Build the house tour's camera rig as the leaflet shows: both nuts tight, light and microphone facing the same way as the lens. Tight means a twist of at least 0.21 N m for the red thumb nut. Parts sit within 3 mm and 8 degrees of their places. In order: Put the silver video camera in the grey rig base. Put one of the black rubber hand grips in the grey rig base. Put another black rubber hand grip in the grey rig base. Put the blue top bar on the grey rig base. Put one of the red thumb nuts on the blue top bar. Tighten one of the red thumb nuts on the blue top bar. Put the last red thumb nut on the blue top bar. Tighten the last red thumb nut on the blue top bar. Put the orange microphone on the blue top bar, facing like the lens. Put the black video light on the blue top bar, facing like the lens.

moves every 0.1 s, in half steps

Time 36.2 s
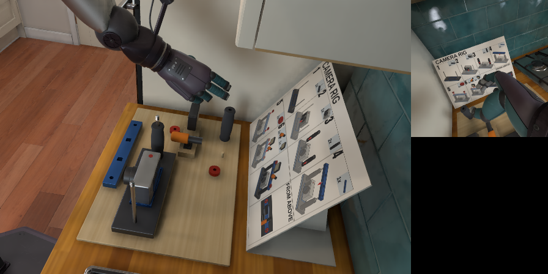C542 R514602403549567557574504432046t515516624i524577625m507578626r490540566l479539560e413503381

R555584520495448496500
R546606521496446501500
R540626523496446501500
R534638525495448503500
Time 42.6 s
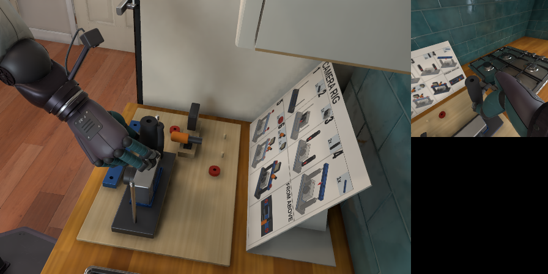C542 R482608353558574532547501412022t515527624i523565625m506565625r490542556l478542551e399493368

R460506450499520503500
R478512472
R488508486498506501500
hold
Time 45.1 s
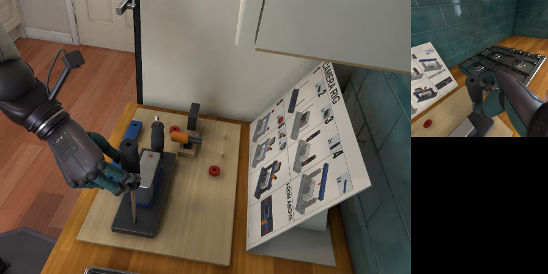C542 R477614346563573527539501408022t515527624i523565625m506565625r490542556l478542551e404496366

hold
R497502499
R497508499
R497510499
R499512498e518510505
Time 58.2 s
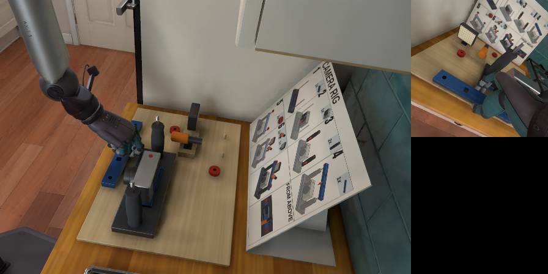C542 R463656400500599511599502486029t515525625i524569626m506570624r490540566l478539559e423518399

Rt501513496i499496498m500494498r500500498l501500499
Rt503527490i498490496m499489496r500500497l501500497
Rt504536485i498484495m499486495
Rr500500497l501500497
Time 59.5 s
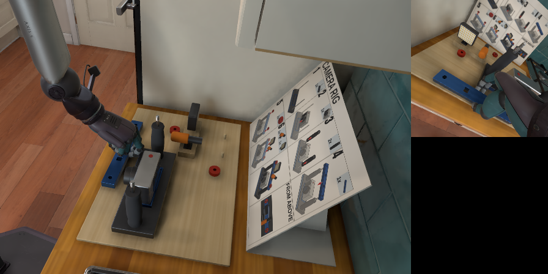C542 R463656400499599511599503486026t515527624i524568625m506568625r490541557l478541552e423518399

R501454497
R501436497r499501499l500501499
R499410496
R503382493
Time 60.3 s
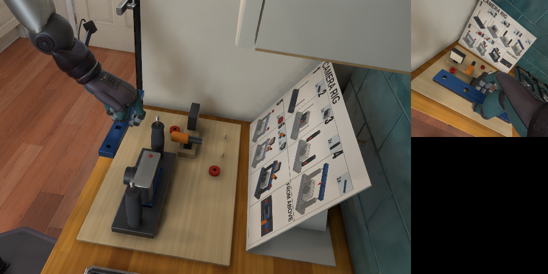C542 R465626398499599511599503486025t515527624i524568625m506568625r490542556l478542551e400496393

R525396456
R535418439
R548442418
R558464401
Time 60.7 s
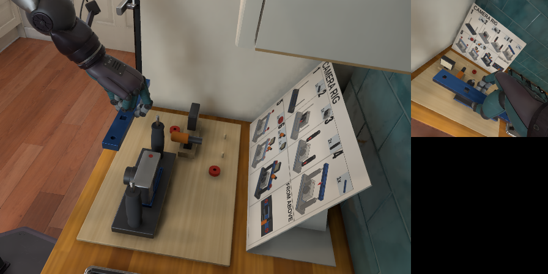C542 R470614390499599512599503486025t515527624i524568625m506568625r490542556l478542551e392490384

R567480386
R567494383
R555508404502500499500
R538518432
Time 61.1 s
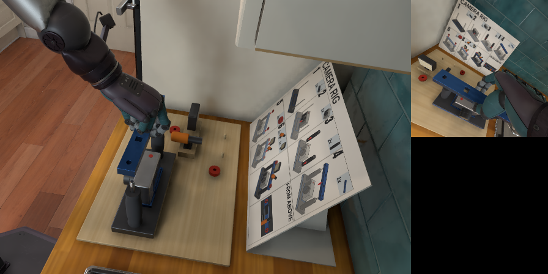C542 R481613373498599512599503486025t515527624i524568625m506568625r490542556l478542551e398492369

R520520462
R509514482
hold
hold
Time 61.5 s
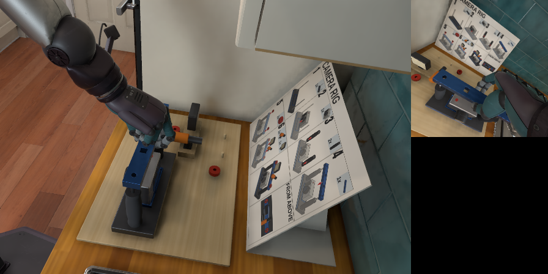C542 R483616370499599512599503486025t515527624i524568625m506568625r490542556l478542551e401494363

R498498497
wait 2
R493500500499500498500
R490504502496498498500
R490504502
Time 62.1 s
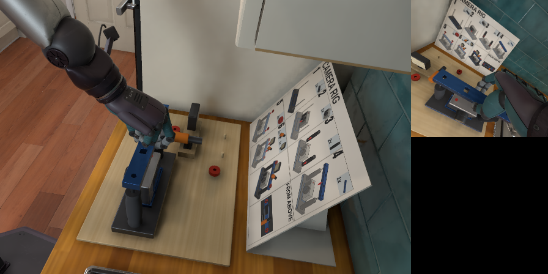C542 R482616370499599512599502486025t515527624i524568625m506568625r490542556l478542551e402494364

hold
R494500502
hold
hold
Rt504536485i497482494m500482492r500501499
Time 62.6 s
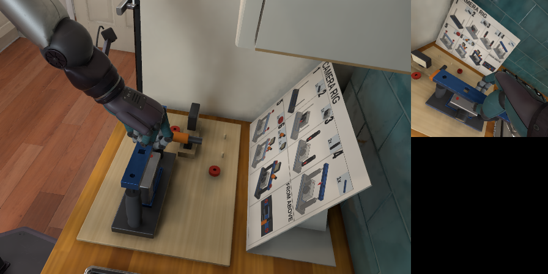C542 R482617371500599510599502487025t515527624i524568625m506568625r490542556l478542551e402494365

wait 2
R497500499
R497504499
R497506499
R497506499
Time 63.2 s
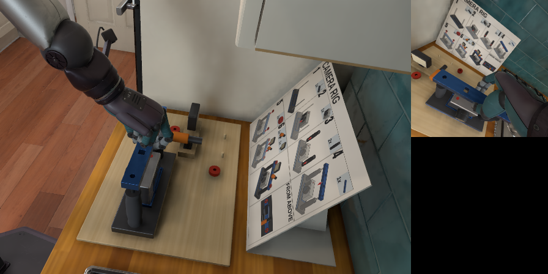C542 R482618371500599510599502487025t515527624i523568625m507568625r490543556l478542551e403495365

R496504498
hold
hold
R497498499
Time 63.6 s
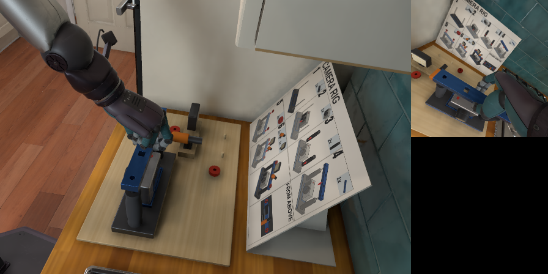C542 R482619371500599510599502487025t515527624i523568625m507568625r490543556l478542551e403495364

hold
hold
R497500499
R496504498
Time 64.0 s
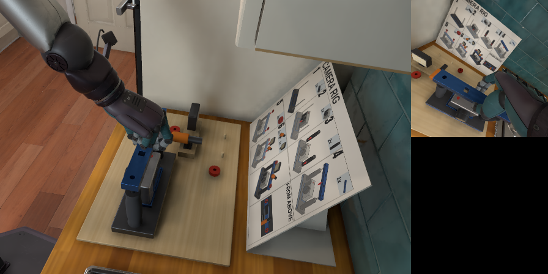C542 R482619371500599510599502487025t515527624i523568625m507568625r490543556l478542551e403495364

R496506498
R496508498
hold
R499500498499500498500
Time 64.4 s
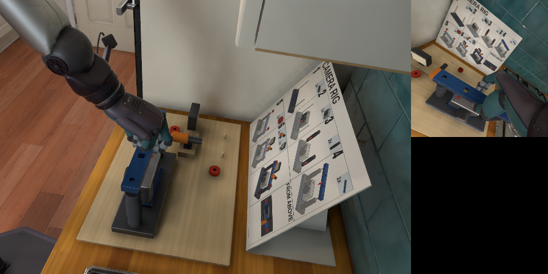C542 R481620371499599510599502487025t515527624i523568625m507568625r490543556l478542551e404496364

hold
R497496499
hold
hold
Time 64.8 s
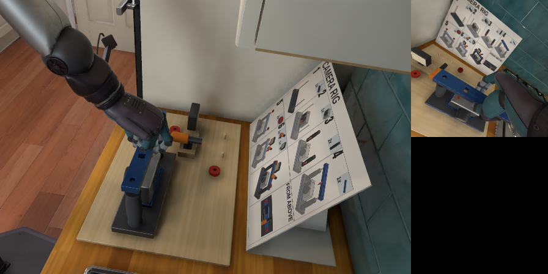C542 R481621371500600510599501487025t515527624i523568625m507568625r490543556l478542551e404496365

R497502499
R497506499
R497510499
R496512498
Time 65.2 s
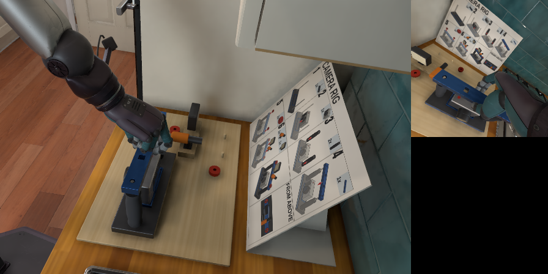C542 R481622371500600510599501487025t515527624i523568625m507568625r490543556l478542551e405496365

R496512498
R496512498
hold
R497504499
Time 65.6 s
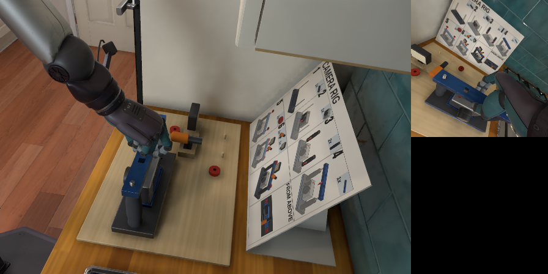C542 R481624371500600510599501487025t515527624i523568625m507568625r490543556l478542551e407497364

hold
hold
hold
R496502498
R496508498
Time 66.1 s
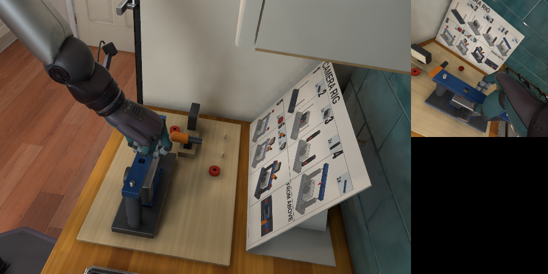C542 R481625371500600510599501487025t515527624i523568625m507568625r490543556l478542551e407498364

hold
R497506499
hold
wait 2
R497504499t501519495i500491498m499490497
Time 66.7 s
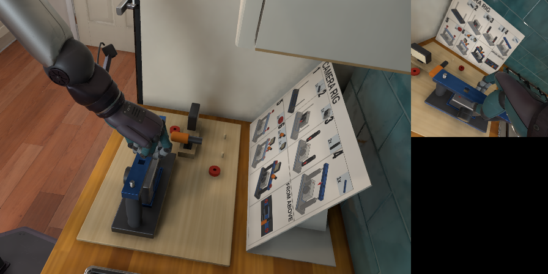C542 R481625371500600510599501487026t515527624i523568625m507568624r490543556l478542551e408498364

Rt500501500i500500501m500499500
Rt500498500i500502500m500502500
Rt500497500i499504500m500504500
Rt500491499i500509499m500509500r500499502l500499501
R496500498t501491500i500508500m500509501r500498506l501497503
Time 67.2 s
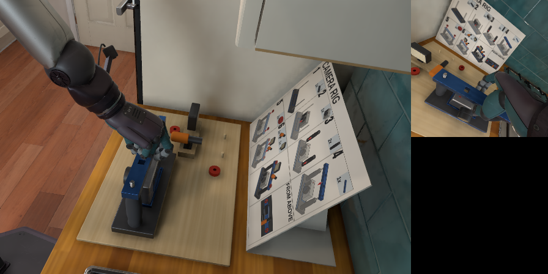C542 R481626371500600510599501487035t514522624i523573625m507572625r490543556l478542551e409499364

Rt501495500i501503500m500503500r500499504l500499504
Rr500497504l501499503
Rt500501500r500499505l500501504
Rt500501500l501499504
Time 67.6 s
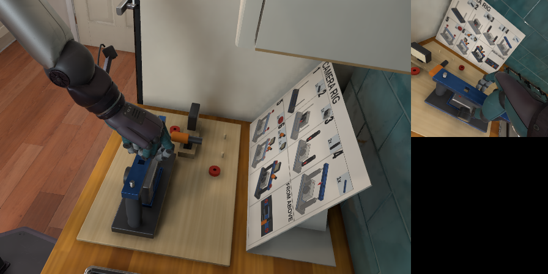C542 R481626371500600510599501487044t515517624i524576625m507576625r490540561l478540555e409499364

Rr500501503l501499504
Rr500500502
Rr500500501
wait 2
R502472499t500503500i500499500m500499500
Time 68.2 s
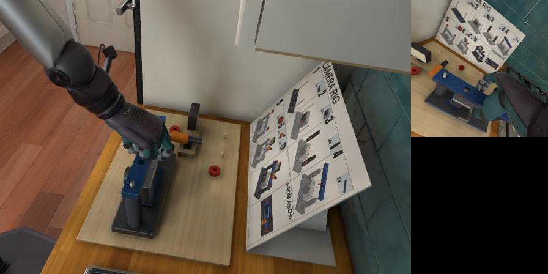C542 R481626371500600510599501487043t515517624i524576625m507576625r490540566l479539559e409499364

R512448499500496500500t500508500i499496500m499497500r500501498l500501498
R544434511497486499500t500503500i500499500m500499500r500501500l500501500
R576440525494472499500t500498500i500501500m500501500r500500501l500500501
R606466541493462497500
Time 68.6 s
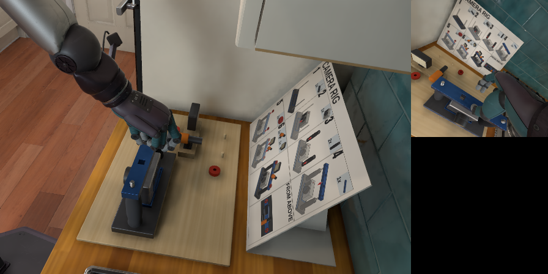C542 R484619371500600509600501490036t515522624i524574625m506574625r490541565l479540559e405496364

R621494548493456497500
R620530551493456497500
R612560549493458497500
R599586548493462497500
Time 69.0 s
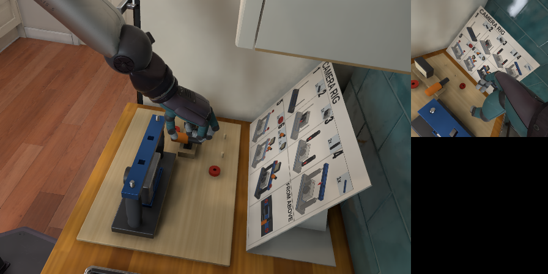C542 R505620379499600504599501515042t515518624i524575625m507575625r490540566l479539560e417506359

R588604546495466496500
R578616543495468496500
R566616539495472496500
R547588526
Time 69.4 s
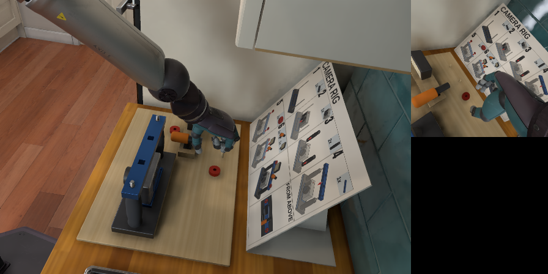C542 R518637386499600501595501533042t515518624i524575625m507576625r490540566l479539560e431524356

R526554516498488497500
hold
hold
hold
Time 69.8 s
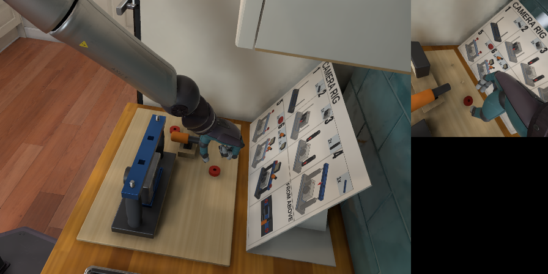C542 R522643388500600500593500537042t515518624i524575625m507575625r490540566l479539560e435531356

hold
R497500499
hold
R497504499
R496528501
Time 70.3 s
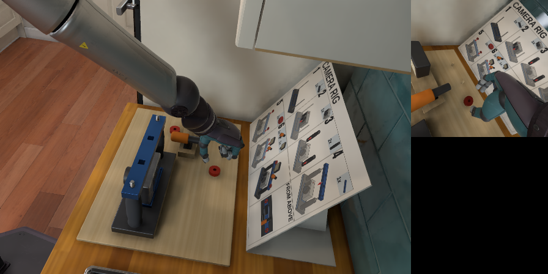C542 R522644388500600500593500537042t515518624i524575625m507575625r490540566l479539560e435531356

R496554501
R496570501
R497566499
R497548499500500500500
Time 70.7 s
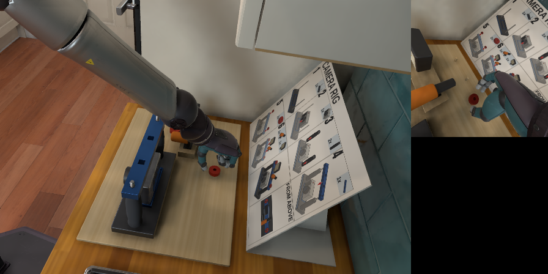C542 R521653389500600500593500537042t515518624i524575625m507575625r490540566l479539560e438538356

R497528499
hold
hold
hold
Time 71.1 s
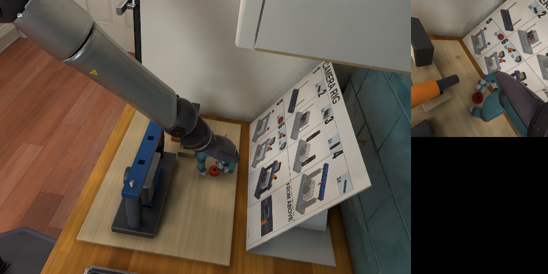C542 R521656389500600500593500537042t515518624i524575625m507575625r490540566l479539560e439540356

hold
Rt500512500i500488500m500489500
hold
Rt500511500i500489500m500489500
Rt500503499i500498499m500499499r500500499l500500499
